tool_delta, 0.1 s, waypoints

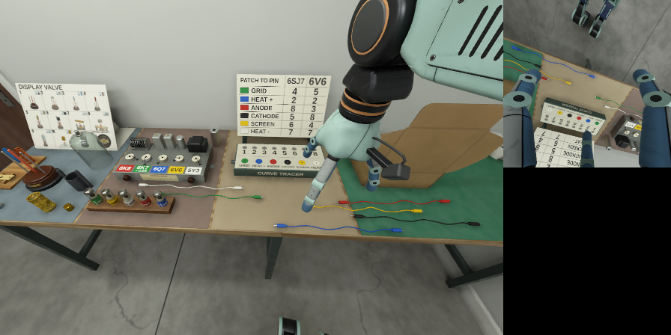R 154 295 243, 0 100 0, -98 0 20, 142, tips 0 -82 147, 71 41 147, -71 41 147. Base. Head 11 47. Camera 633, 0 73 68, 100 0 0

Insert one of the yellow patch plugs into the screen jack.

R500501500 B542547541
